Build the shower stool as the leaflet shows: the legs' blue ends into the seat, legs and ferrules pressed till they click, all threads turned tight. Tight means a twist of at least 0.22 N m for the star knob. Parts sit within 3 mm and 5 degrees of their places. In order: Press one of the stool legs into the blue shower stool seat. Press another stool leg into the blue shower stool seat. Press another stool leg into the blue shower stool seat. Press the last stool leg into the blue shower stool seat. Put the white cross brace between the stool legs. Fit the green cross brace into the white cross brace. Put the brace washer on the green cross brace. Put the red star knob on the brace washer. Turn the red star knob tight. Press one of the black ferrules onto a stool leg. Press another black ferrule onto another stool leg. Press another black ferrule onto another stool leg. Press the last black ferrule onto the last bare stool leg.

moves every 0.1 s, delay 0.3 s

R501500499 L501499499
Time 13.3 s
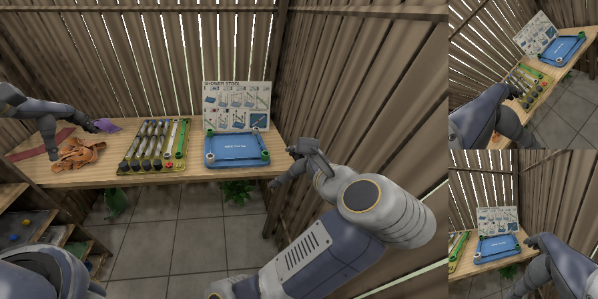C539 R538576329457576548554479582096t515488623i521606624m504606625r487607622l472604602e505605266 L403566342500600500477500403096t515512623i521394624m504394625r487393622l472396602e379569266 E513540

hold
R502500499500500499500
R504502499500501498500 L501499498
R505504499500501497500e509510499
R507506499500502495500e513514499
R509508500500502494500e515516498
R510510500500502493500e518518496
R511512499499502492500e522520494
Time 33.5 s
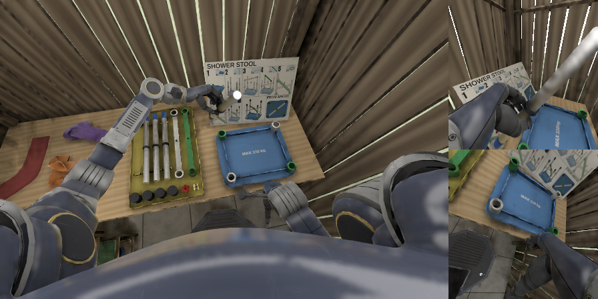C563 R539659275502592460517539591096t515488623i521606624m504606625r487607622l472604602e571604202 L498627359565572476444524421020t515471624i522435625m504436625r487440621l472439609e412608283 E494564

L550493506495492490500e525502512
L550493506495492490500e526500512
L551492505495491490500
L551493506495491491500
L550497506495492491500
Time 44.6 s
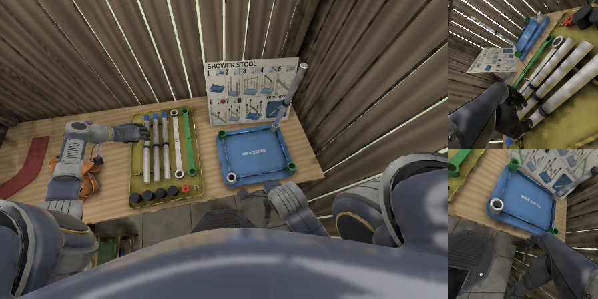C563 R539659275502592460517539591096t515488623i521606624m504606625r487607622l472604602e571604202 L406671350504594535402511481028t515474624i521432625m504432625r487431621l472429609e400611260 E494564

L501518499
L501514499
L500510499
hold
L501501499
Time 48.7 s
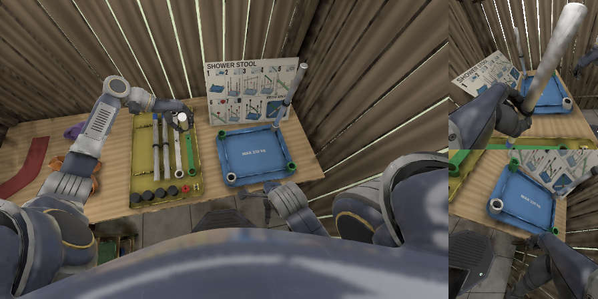C563 R539659275502592460517539591096t515488623i521606624m504606625r487607622l472604602e571604202 L467633340534587466415513449019t515470624i522437625m504436626r488442621l473440609e403606275 E494564

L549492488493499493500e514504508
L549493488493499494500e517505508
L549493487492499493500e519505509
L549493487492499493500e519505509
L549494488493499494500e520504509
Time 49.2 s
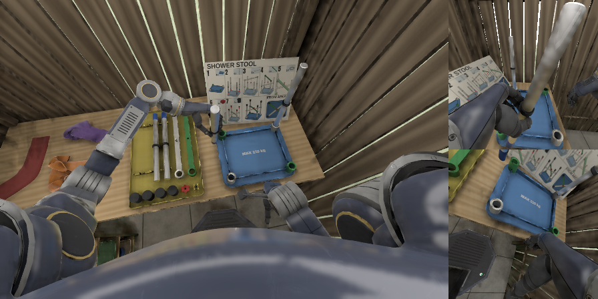C563 R539659275502592460517539591096t515488623i521606624m504606625r487607622l472604602e571604202 L495629334545577454417516446019t515470624i521437625m504436625r488442621l473440609e412610280 E494564

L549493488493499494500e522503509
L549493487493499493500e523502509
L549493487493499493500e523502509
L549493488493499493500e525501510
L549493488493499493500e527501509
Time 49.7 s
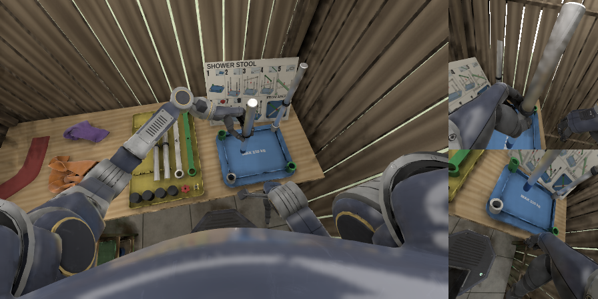C563 R539659275502592460517539591096t515488623i521606624m504606625r487607622l472604602e571604202 L522625327553563444420517443019t515470624i521437625m504436625r488442621l473440609e423612285 E494564

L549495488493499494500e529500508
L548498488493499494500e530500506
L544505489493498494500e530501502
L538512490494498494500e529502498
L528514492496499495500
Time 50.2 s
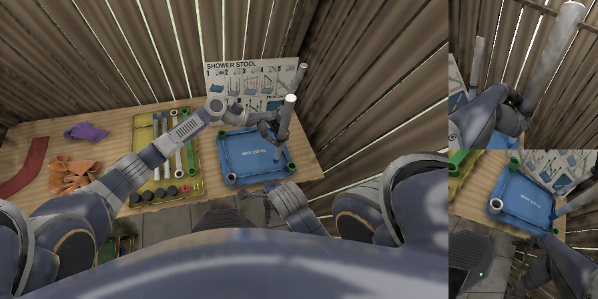C563 R538659275502592460517539591096t515488623i521606624m504606625r487607622l472604602e570604202 L550621320560548436422518440019t515470624i521437625m504436625r488442621l473440609e437612290 E494564

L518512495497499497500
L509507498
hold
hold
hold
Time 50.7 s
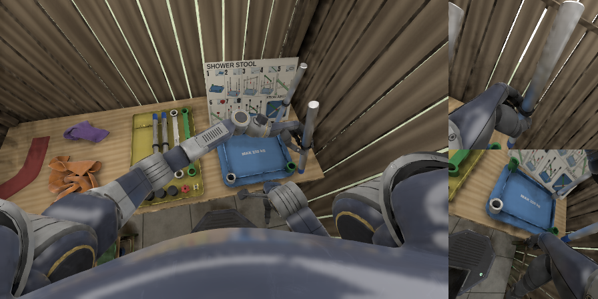C563 R538659275502592460517539591096t515488623i521606624m504606625r487607622l472604602e570604202 L568626315565535432425518437019t515470624i521437625m504436625r488442621l473440609e451613290 E494564

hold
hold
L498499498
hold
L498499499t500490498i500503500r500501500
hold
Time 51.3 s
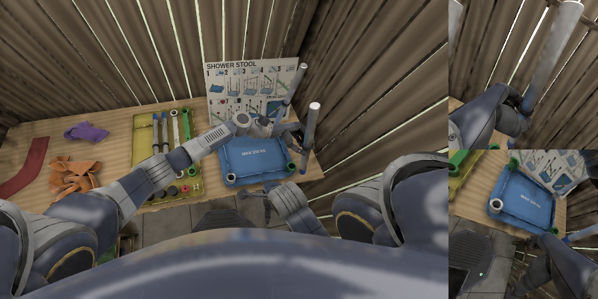C563 R538659275502592460517539591096t515488623i521606624m504606625r487607622l472604602e570604202 L569627315565535433425518436019t515470624i521437625m504436625r488442621l473440609e452613290 E494564

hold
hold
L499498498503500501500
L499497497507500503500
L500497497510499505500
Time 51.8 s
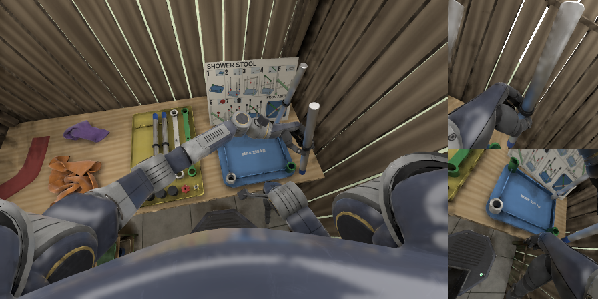C563 R538659275502592460517539591096t515488623i521606624m504606625r487607622l472604602e570604202 L569627315565535433425518436019t515470624i521437626m504436625r488442621l473440609e452613290 E494564

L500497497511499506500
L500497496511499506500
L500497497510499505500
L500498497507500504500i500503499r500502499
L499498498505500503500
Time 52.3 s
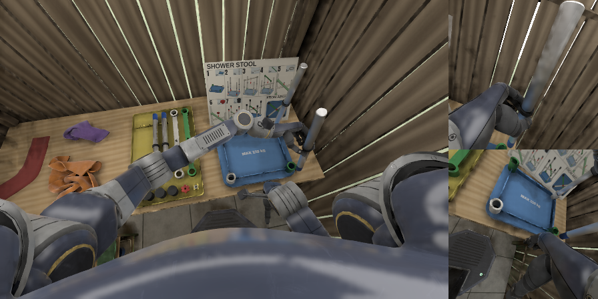C563 R538659275502592460517539591096t515488623i521606624m504606625r487607622l472604602e570604202 L569626314563547439424521438019t515470624i521437626m504436625r488442621l473440609e449612292 E494564

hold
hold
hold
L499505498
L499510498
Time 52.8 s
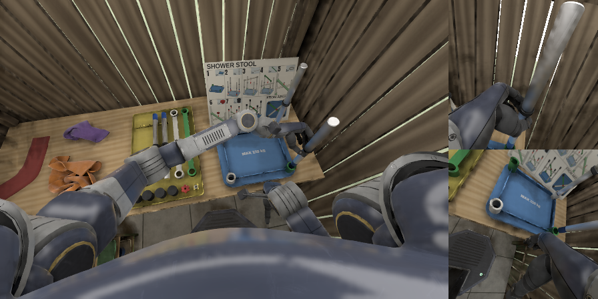C563 R538659275502592460517539591096t515488623i521606624m504606625r487607622l472604602e570604202 L569626314560559446423523440019t516470624i521438625m504436625r488443621l473440609e447610294 E494564

L499509498
L499505499
L499503499
L498502499
L497501498e496499502
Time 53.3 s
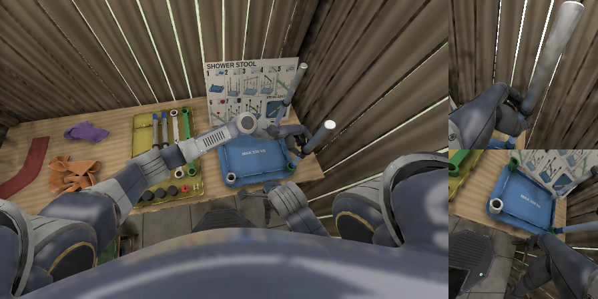C563 R538659275502592460517539591096t515488623i521606624m504606625r487607622l472604602e570604202 L569629314560558445423523440019t516470624i521438625m504436625r488443621l473440609e448611293 E494564

L496500497500500501500e495499502
Le497499502
L500499498499500502500
L505499503497500505500
L510499508495500507500
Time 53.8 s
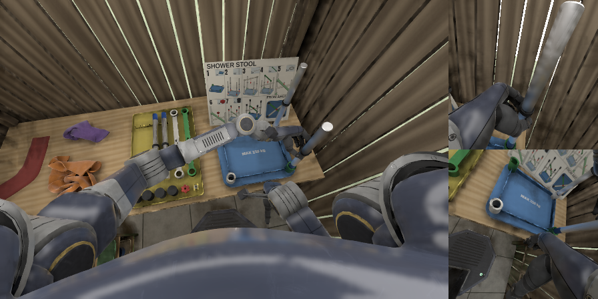C563 R538659275502592460517539591096t515488623i521606624m504606625r487607622l472604602e570604202 L568631313560559445423523440019t516470624i521438625m504436625r488443621l473440609e447611293 E494564

L513500510494500508500
L513501509494500508500
L508503505496500505500
L503505502t498490497
L500504500
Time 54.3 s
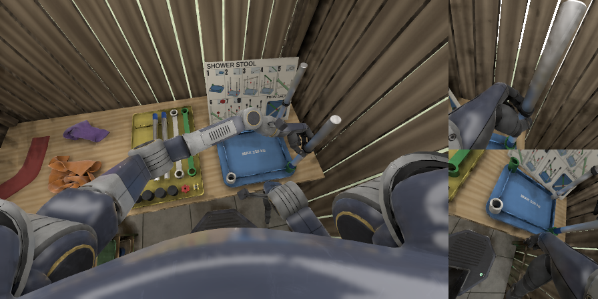C563 R538659275502592460517539591096t515488623i521606624m504606625r487607622l472604602e570604202 L571631316554560441421511439019t516471624i521438625m504436625r488443621l473440609e452605298 E494564

hold
hold
hold
L499507499t499485495i499505498m500507497
L499514499500499500500t502471488i499512495m501511495r501504498
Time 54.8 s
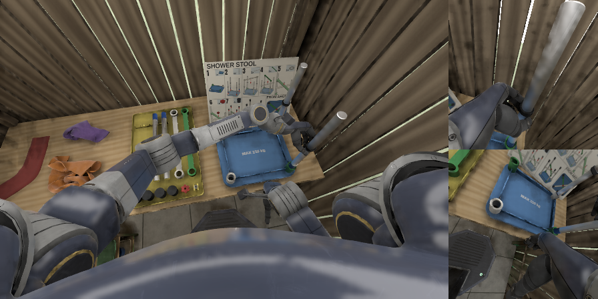C563 R538659275502592460517539591096t515488623i521606624m504606625r487607622l472604602e570604202 L574633318551560439421505439019t515471624i521438625m504436625r488443621l473440609e456603300 E494564

L499516498t505457477i499521491m501516493r501506497
L500514498t505456476i499521491
L500513498i499522491m500517492
L499512498
L498515497r501505498
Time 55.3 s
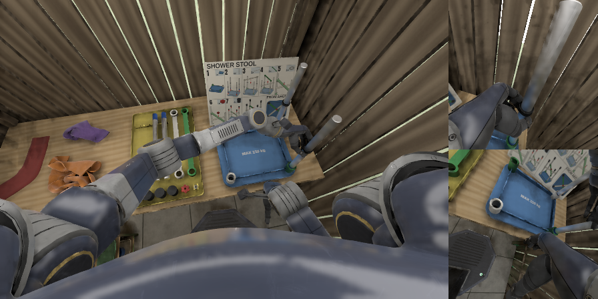C563 R538659275502592460517539591096t515488623i521606624m504606625r487607622l472604602e570604202 L574639318552561440422506438016t516469624i520439625m504436625r488442620l473440609e457605298 E494564

L498519496t503458477
L498518497t504456474i503524489m502514495r500502500
hold
hold
L498508498
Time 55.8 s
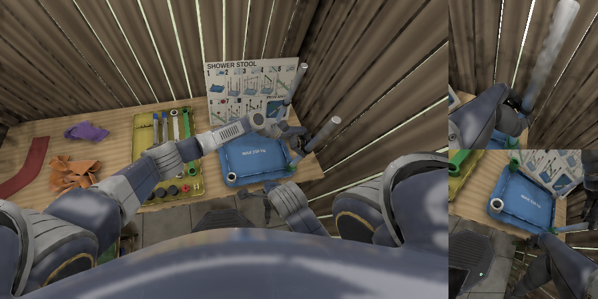C563 R539659275503592460517539591096t515488623i521606624m504606625r487607622l472604602e571604203 L575641319553560440422508438015t518468623i517438625m503437624r488443619l473440609e460606297 E494564

L498500498t501467484i504521492m501511496e496496505
L498498499t499489497i502506499m500504499r500502499
Lt500501500i499499500m500500499r500500499l500499500
Lt500502500i499497500m500498500r500498500l500497500
Lt500503500i498497500m500497500r500496500l500496500
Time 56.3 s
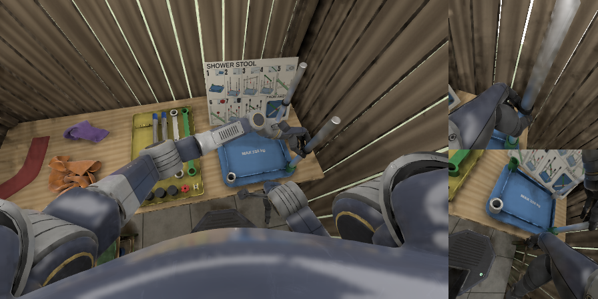C563 R538659275502592460517539591096t515488623i521606624m504606625r487607622l472604602e570604202 L574641318552561440421507439015t519467623i516438625m504436625r487441621l473440609e458606297 E494564

Lt500503500i499496500m500497500r500495500l500495500
L499499500t498509500i501494500m500495500r500490501l500490500
Lt497507500i502495500r500491501l500490500
Li504496500r500493501
Lt498501500
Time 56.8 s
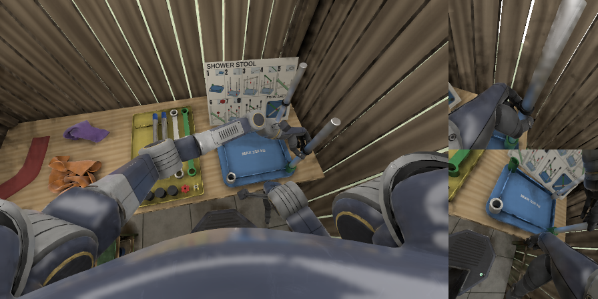C563 R538659275502592460517539591096t515488623i521606624m504606625r487607622l472604602e570604202 L574641318552561439421505438024t519472624i515433625m503432625r487437620l473435609e458605298 E494564

L498499500t498500501i503499500
L489499510
L478499521501500500500t499497500i501503500m500503500r500502500l500503500
L465501522503501501500t500494499i501502500m501502500
L455503517506502503500t502480495i500509498m501505498
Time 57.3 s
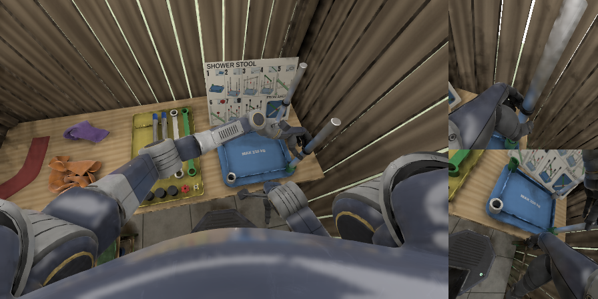C563 R538659275502592460517539591096t515488623i521606624m504606625r487607622l472604602e570604202 L573641319552561439421505438035t516478624i520429625m504429625r487429621l473426609e458605298 E494564

L449505511509502504500t500497500i500501500m500501500e463505497
L448505507510503504500t501487497i500507499m500505499e461504494
L448505505510504504500t499510502i500497501m500499501e464505491
L448506505510504504500t499508502e466505488
L448506505510504505500i500496501
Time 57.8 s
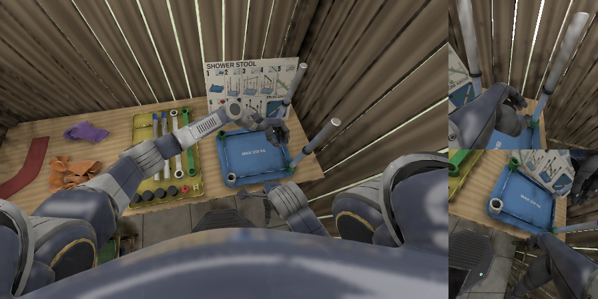C563 R538659275502592460517539591096t515488623i521606624m504606625r487607622l472604602e570604202 L552643329548569445420508441018t516467622i521434624m504432624r487431621l473429609e445607297 E494564

L449506505510504505500
L449506505510504505500
L448506505510503505500e473502483
L448506505511503505500e474501483
L448506505511504505500e476501482
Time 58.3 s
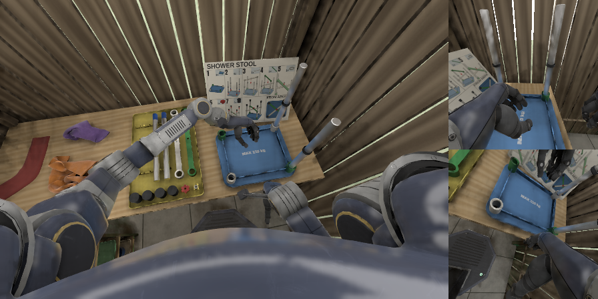C563 R538659275502592460517539591096t515488623i521606624m504606625r487607622l472604602e570604202 L523647333539582457416513448027t515474624i521432625m504432625r487431621l473429609e427610290 E494564

L449506505510504504500e479501482
L449506505510504504500e481500482
L449506505510504505500e483499482
L449506505510504505500e484499482
L450507505510503505500e485498483
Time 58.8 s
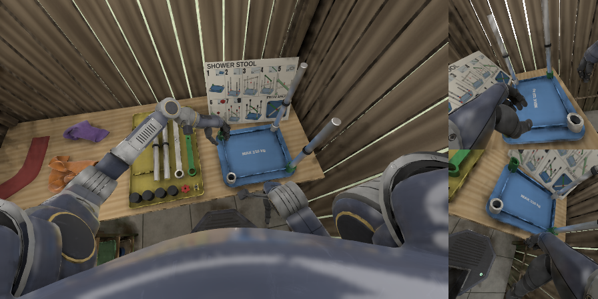C563 R539659275502592460517539591096t515488623i521606624m504606625r487607622l472604602e571604202 L495650337530592473412516456027t515474625i521432625m504432625r487431621l473429609e413611279 E494564

L449507505511503505500e486498483
L449506505511503505500e487497484
L449507505510503505500
L449507505510503505500
L449506506510503505500
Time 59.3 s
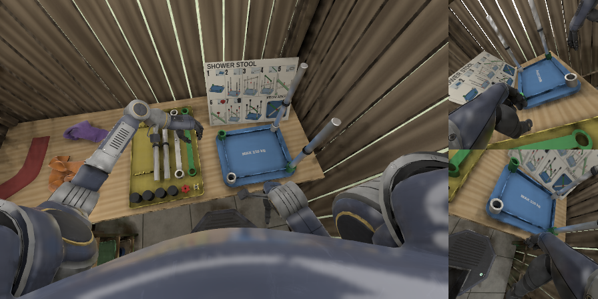C563 R539659275502592460517539591096t515488623i521606624m504606625r487607622l472604602e571604202 L466654341520597491408516464027t515474625i521432625m504432625r487431621l473429609e405611269 E494564

L449506505510503505500e490495491
L449507505510503504500e490494493
L450508506510503504500e492495495
L453510506510503505500e494495498
L463517507510503505500
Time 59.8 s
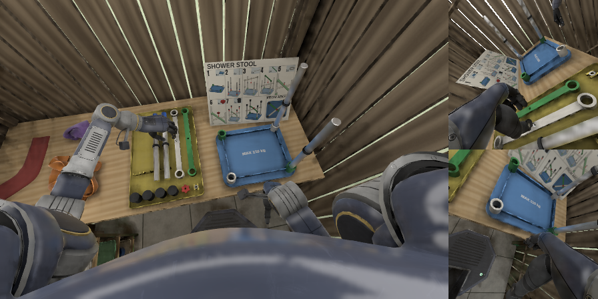C563 R539659275502592460517539591096t515488623i521606624m504606625r487607622l472604602e571604202 L438658345512599509405514472027t515474625i521432625m504432625r487431621l473429609e399609262 E494564

L475522508509503504500
L488523508507502503500
L496519506505501503500
L499510503
L500502500
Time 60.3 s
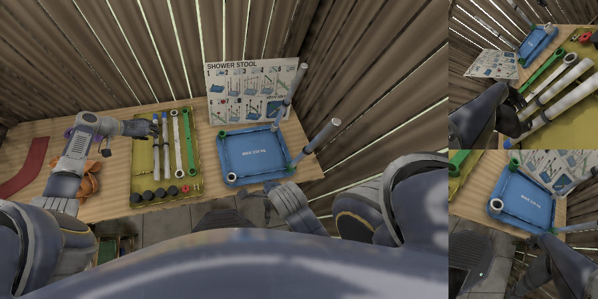C563 R539659275502592460517539591096t515488623i521606624m504606625r487607622l472604602e571604202 L417667350506596526403512480027t515474625i521432625m504432625r487431621l473429609e398608261 E494564

hold
hold
hold
hold
L502499500
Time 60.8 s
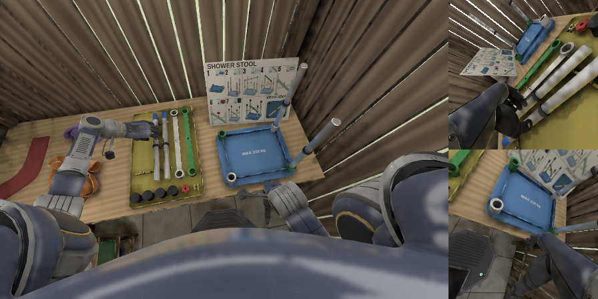C563 R539659275502592460517539591096t515488623i521606624m504606625r487607622l472604602e571604202 L416672352505596529402510481027t515474625i521432625m504432625r487431621l473429609e399609263 E494564

L502499500
hold
hold
L502509499501501500500
L502518500
L501521500
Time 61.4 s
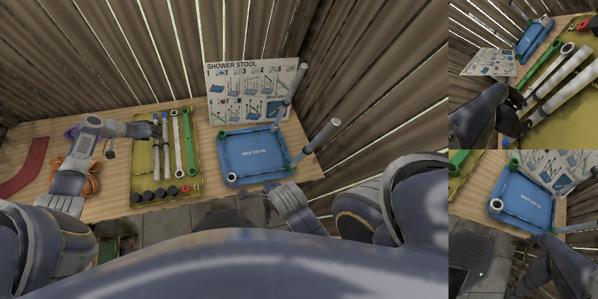C563 R539659275502592460517539591096t515488623i521606624m504606625r487607622l472604602e571604202 L417672352505596529402510481027t515474625i521432625m504432625r487431621l473429609e399609263 E494564

L501519499
L501514499
L501509499
L501505499
hold
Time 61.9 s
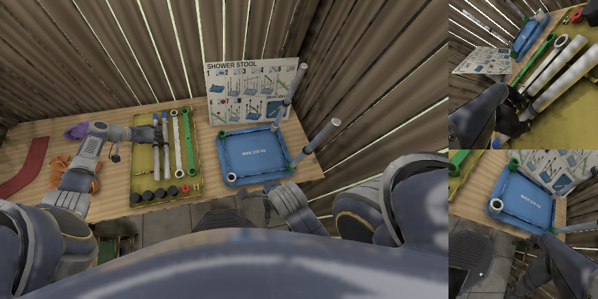C563 R539659275502592460517539591096t515488623i521606624m504606625r487607622l472604602e571604202 L417681352505596529402511482027t515474625i521432625m504432625r487431621l473429609e402610265 E494564

hold
Lt500495500i500503500m500503500r500504500l500504500
Lt500494500i500504500m500504500l500505500
Lt500494500i500504500r500505500l500505500
Lt500500499i500502500m500499500r500504500l500505500
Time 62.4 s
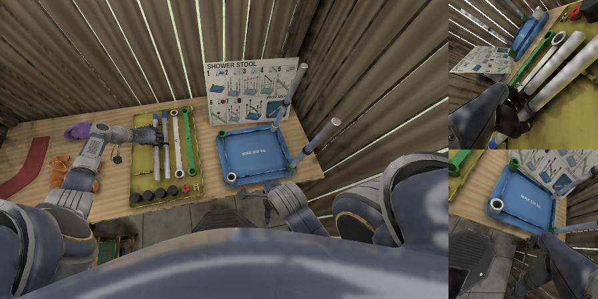C563 R539659275502592460517539591096t515488623i521606624m504606625r487607622l472604602e571604202 L417683352505595529402511482027t515474625i521432625m504432625r487431621l473429609e403611266 E494564

Lt501495499m500500499r500504500
Lt501490497i500503499m500502499
Lt501487496i500505498
Lt501488497m500503500
Li500506498r501502499
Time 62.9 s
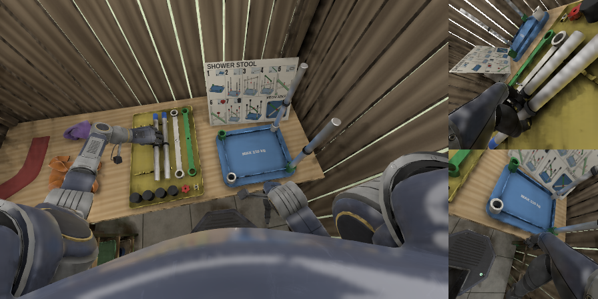C563 R539659275502592460517539591096t515488623i521606624m504606625r487607622l472604602e571604202 L417683352505596529402511482022t515471624i521435626m504434625r487437621l472437609e403611266 E494564

Li500506499
Lm500503499
L501497499r500501500
L501487499e493497496
L502475499498499500500
L504467500494497498500
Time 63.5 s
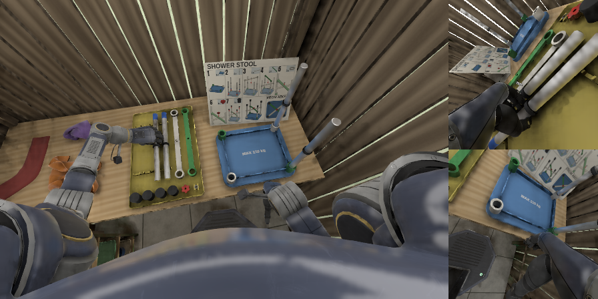C563 R539659275502592460517539591096t515488623i521606624m504606625r487607622l472604602e571604202 L417683352505595529402511482020t515470624i521435625m504435625r488438621l472437609e403611266 E494564

L508464499490495496500
L511462499487494495500
L513463499485493495500
L513463500484493495500e489483514
L513464499484493494500
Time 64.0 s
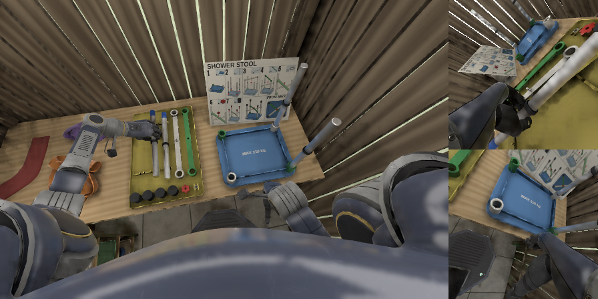C563 R539659275503592460517539591096t515488623i521606624m504606625r487607622l472604602e571604202 L419670352507597521403512477020t515470624i521435625m504435625r487437622l472437609e399608265 E494564

L514464499484493494500
L515465499484493494500
L519468500485493492500
L523471501485493491500
L527475502486493490500e503493514
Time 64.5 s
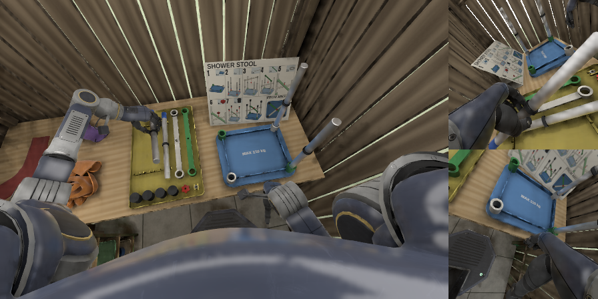C563 R539659275503592460517539591096t515488623i521606624m504606625r487607622l472604602e571604202 L426650351515599494409512461020t515470624i521435625m504435625r487437622l472437609e394600271 E494564

L531478503487493489500e505497512
L535482503488493488500e508502510
L537485503489493487500
L538487503489494487500
L538487503489494487500
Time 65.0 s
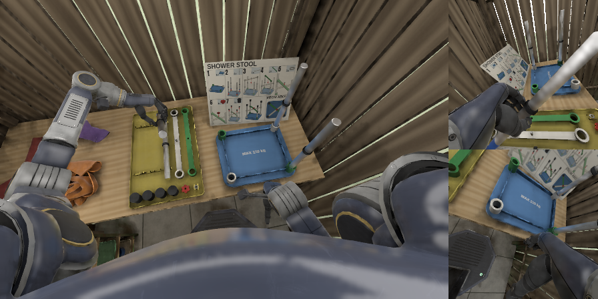C563 R539659275502592460517539591096t515488623i521606624m504606625r487607622l472604602e571604202 L440635351534589471417514446020t515470624i521435625m504435625r487437622l472437609e395596278 E494564

L538487503490493487500
L538487502490493487500e512510502
L538487502489493486500t500490497r500502499e512509502
L538488502489493486500
L538491503489493487500
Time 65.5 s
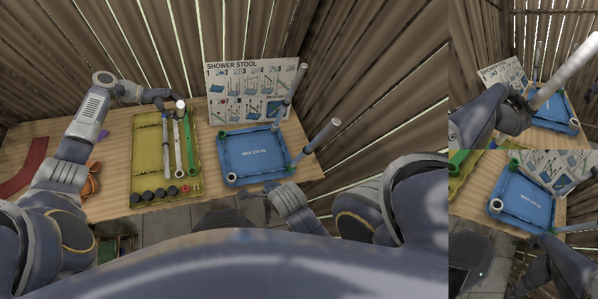C563 R539659275502592460517539591096t515488623i521606624m504606625r487607622l472604602e571604202 L461627352558571459428520433020t515470624i521435625m504435625r487437622l472437609e402601282 E494564

L538496502490493487500
L535506502490494488500
L530513501491494489500
L523514501493495492500e514510498
L516510500495497494500e509506499
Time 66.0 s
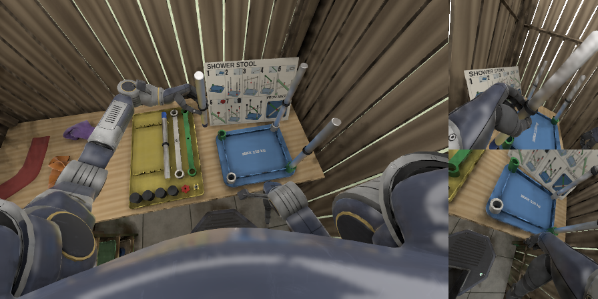C563 R539659275502592460517539591096t515488623i521606624m504606625r487607622l472604602e571604202 L482622354578544456443521420020t515470624i521435625m504435625r487438621l472437609e411608282 E494564

L508505499e505503500
L503501499500499499500e502501499
hold
hold
hold
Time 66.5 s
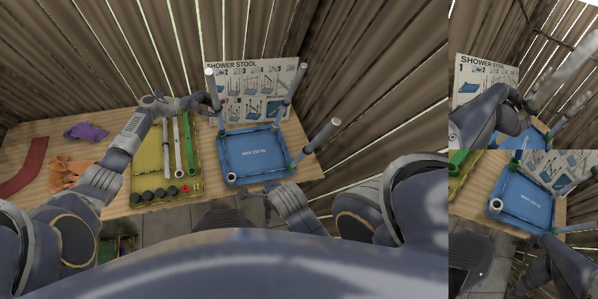C563 R539659275502592460517539591096t515488623i521606624m504606625r487607622l472604602e571604202 L494627355586528457451518415020t515470624i521435625m504435625r487438621l472437609e418612281 E494564

hold
L499499498
hold
hold
hold
L500505498502501500500
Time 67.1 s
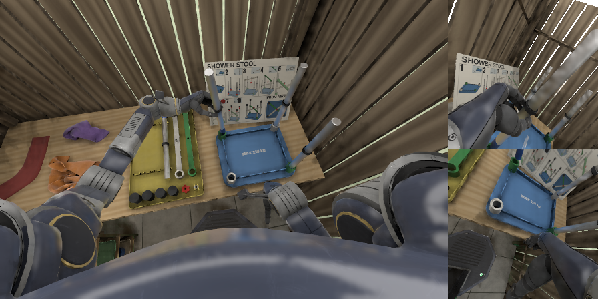C563 R539659275502592460517539591096t515488623i521606624m504606625r487607622l472604602e571604202 L494627355586528457452518414020t515470624i521435625m504435625r487438621l472437609e417613281 E494564

L499511498504501501500
L500510498
L500506498
L500503498
L499502498
L499501497
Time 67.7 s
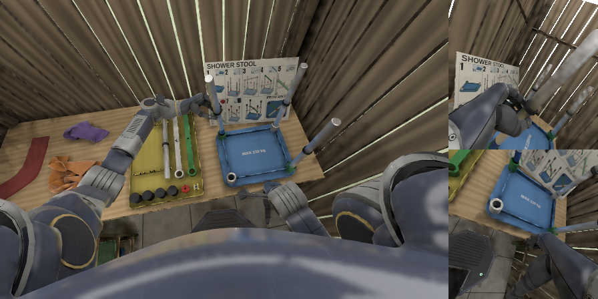C563 R539659275502592460517539591096t515488623i521606624m504606625r487607622l472604602e571604202 L494630354585530458451521415020t515470624i521435625m504435625r487438621l472437609e418613281 E494564

L498500496t499490498m501504499r500501500
L499499497499500501500
L500499499498500501500
L503499505495500503500
L507500511493500505500
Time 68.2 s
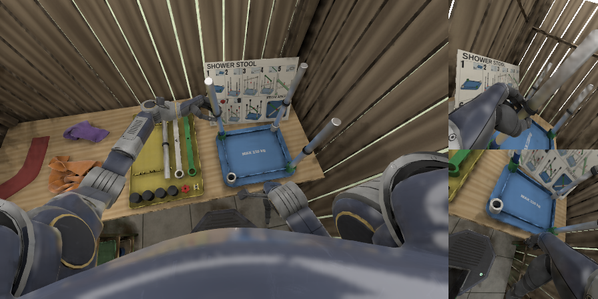C563 R539659275502592460517539591096t515488623i521606624m504606625r487607622l472604602e571604202 L493632354586530458451521415020t515470624i521435625m504435625r487438621l472437609e419614280 E494564

L509500514492500505500
L509501513492500505500
L506504508495500503500
L502506502
L500504499500499500500
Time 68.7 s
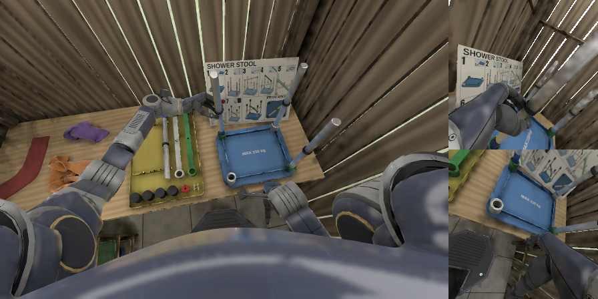C563 R539659275502592460517539591096t515488623i521606624m504606625r487607622l472604602e571604202 L495632358584531454450509414020t514470625i521435625m505435625r487438621l472437609e419610285 E494564

Lt501489497i499506498
hold
hold
L500507500t501485496i500508498m500505498
L501514500t503471488i500516494m500509496r501503499
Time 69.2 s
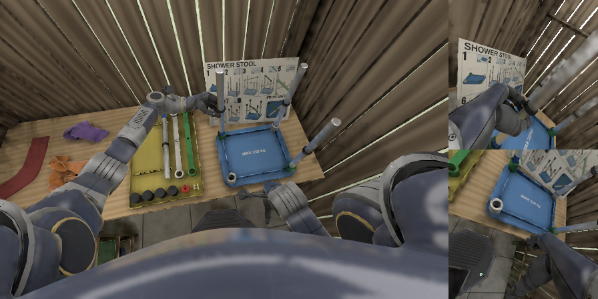C563 R539659275502592460517539591096t515488623i521606624m504606625r487607622l472604602e571604202 L497634360583531453450503413020t515470625i521435625m505435625r487438621l472437609e420609288 E494564

L501515499499500500500t506456477i500524490m500513494r501505498
L500514499t506456475i499525489m500514494
L500512499t506456475i498526489m500515494l500501500
L500511499
L500516498i501527489
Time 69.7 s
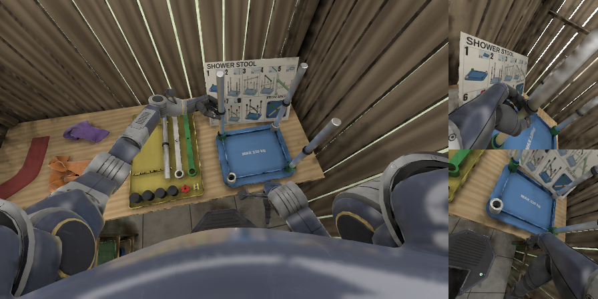C563 R539659275502592460517539591096t515488623i521606624m504606625r487607622l472604602e571604202 L497639360583531453450503413018t515469624i522436625m505435625r488439621l472437609e423609289 E494564

L500519497t504457476
L500517498t504455474i500526490m500513495
hold
hold
L501506499e495499500
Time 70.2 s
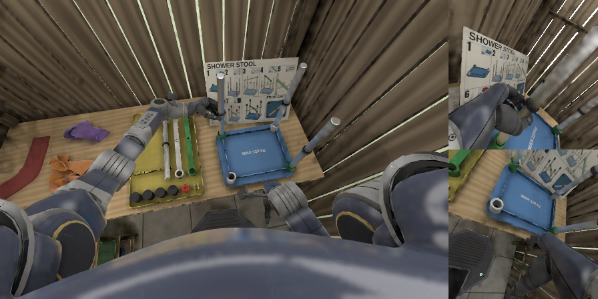C563 R539659276502592460517539591096t515488623i521606624m504606625r487607622l472604602e571604203 L497643361584529454450505413017t522468624i526435625m505436625r488440620l472438609e426609292 E494564

L501500499498500503500t499465483i503521492m500510496r500503499
L501500499t499487496i502507498m500504499r500501500
Lt501501500i500499500m501500500r500499500l500499500
Lt501502500i499498500m500498500r500498500l500497500
Lt500502500i499497500m500497500r500496500l500496500
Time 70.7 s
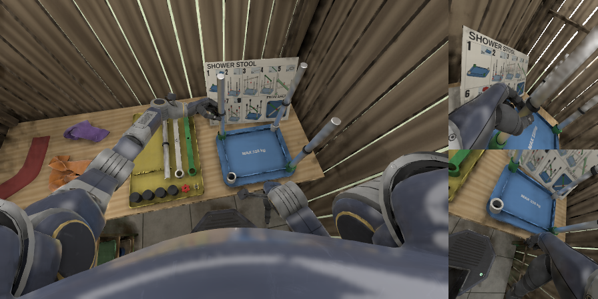C563 R539659275502592460517539591096t515488623i521606624m504606625r487607622l472604602e571604203 L497642361583530453450504414018t522468624i516435625m504435625r488439621l472438609e424608291 E494564

Lt500503500i499496500m500496500r500495500l500495500
Lt496509500i501495500m500495500r500492501l500490500
Lt494507500i502497500m500497500r500493501l500492500
L500499499t494504500i502499500
Lt496500500i503500500
